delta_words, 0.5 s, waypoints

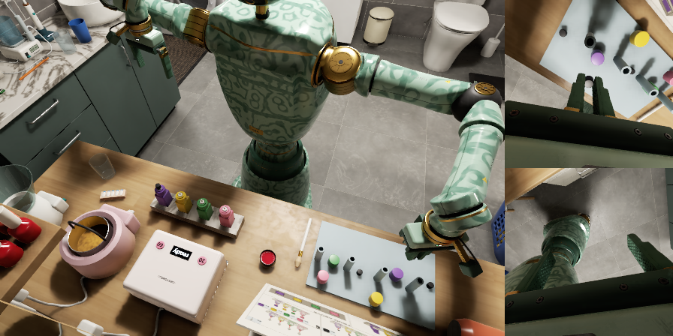R -325 521 809, 0 100 0, -84 0 54, 110. L 353 684 265, 1 100 -1, -100 1 -6, 13. Base. Camera 805, -3 79 61, 100 4 0

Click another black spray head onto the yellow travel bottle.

R right 0 L left 138 up 20 away 45 tipaway 0 close 13 B500500500
